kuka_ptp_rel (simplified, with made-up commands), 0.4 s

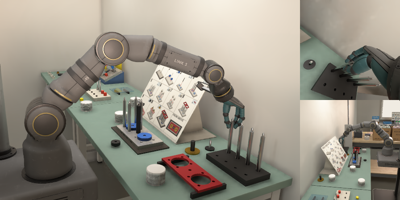R joints 8 37 -6 73 11 34 -11, 643 -105 975, 0 0 -100, 99 -13 0, 9, tips 13 28 105, 20 50 105, 5 49 105. Torso joints 525. Base. Camera -48 -817 1340, 45 85 -29, 89 -46 3

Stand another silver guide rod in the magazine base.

GRIP(0.0)
SET_thumb({thumb_x 1.5, thumb_y 4.2, thumb_z -1.4})
SET_index({index_x 0.2, index_y 0.4, index_z -0.7})
SET_middle({middle_x 0.1, middle_y -0.9, middle_z -1.3})
